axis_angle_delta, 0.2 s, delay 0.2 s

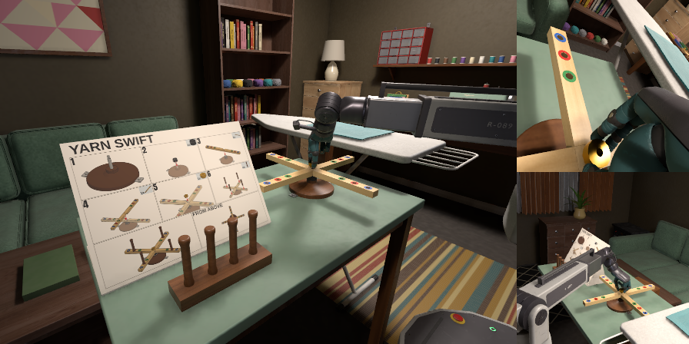R 638 232 102, 0 -1 -100, 73 -68 0, 22, tips 16 29 122, 24 66 123, 6 64 122, -8 29 65, -17 31 57. Base. Camera 68 926 400, 73 -58 -36, -62 -79 0

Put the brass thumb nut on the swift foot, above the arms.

position: -0.1 -0.1 -0.1; rotation: -0.02 0.02 -1.00 47.9; gripper: 0.6; thumb: 0.0 1.1 -0.3; index: -0.1 -0.6 -0.1; middle: 0.1 -0.3 -0.1; ring: -0.1 0.0 -0.2; little: 0.1 0.0 0.1
base: 0.0 0.0 0.0
